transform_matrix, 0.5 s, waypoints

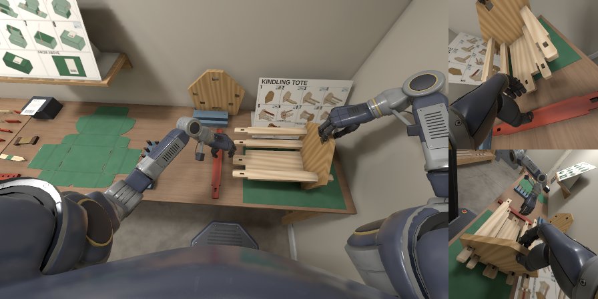R 446 -342 1128, 0 3 -100, 4 100 3, 12, tips 15 32 124, 25 59 125, 7 60 125, -10 42 56, -22 42 51. L 442 31 952, 0 0 -100, -18 98 0, 46, tips 15 -16 124, 21 -77 125, 4 -77 125, -12 -78 122, -28 -80 110. Base. Head 4 60. Camera 98 5 1605, 50 3 -87, 6 -100 0
right matrix: -0.999 0.041 0.002 0.446 0.041 0.999 0.033 -0.342 -0.001 0.033 -0.999 1.128; gripper: 0.012; thumb: 0.015 0.032 0.124; index: 0.025 0.059 0.125; middle: 0.007 0.060 0.125; ring: -0.010 0.042 0.056; little: -0.022 0.042 0.051
left matrix: -0.984 -0.179 -0.002 0.442 -0.179 0.984 -0.005 0.031 0.003 -0.004 -1.000 0.952; gripper: 0.046; thumb: 0.015 -0.016 0.124; index: 0.021 -0.077 0.125; middle: 0.004 -0.077 0.125; ring: -0.012 -0.078 0.122; little: -0.028 -0.080 0.110
base: 0.000 0.000 0.000
head: 0.061 1.048

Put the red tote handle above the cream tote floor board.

right matrix: -0.999 0.042 -0.003 0.446 0.041 0.999 0.030 -0.344 0.005 0.030 -1.000 1.122; gripper: 0.000; thumb: 0.019 0.063 0.111; index: 0.021 0.043 0.118; middle: 0.005 0.045 0.117; ring: -0.010 0.043 0.056; little: -0.021 0.041 0.052
left matrix: -1.000 -0.026 0.003 0.455 -0.026 1.000 0.000 0.059 -0.003 -0.001 -1.000 0.931; gripper: 0.047; thumb: 0.015 -0.015 0.124; index: 0.021 -0.078 0.126; middle: 0.004 -0.078 0.125
head: 0.058 1.047
